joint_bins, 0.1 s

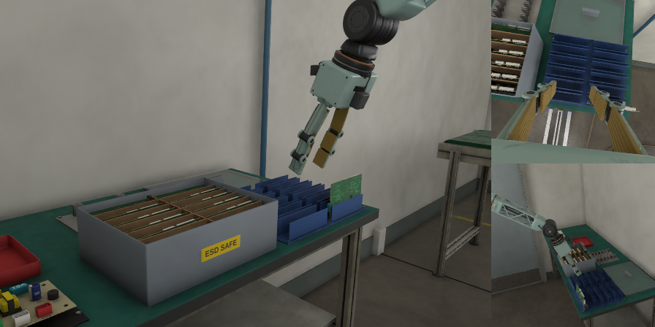R joints 5 46 79 5 33 -11, 1065 -78 918, 37 2 -93, 3 -100 -1, 87. Torso joints 24. Base. Camera 464 761 1160, 68 -70 -24, -71 -70 2

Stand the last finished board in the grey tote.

133 129 125 130 131 122 125 128 128 128 128
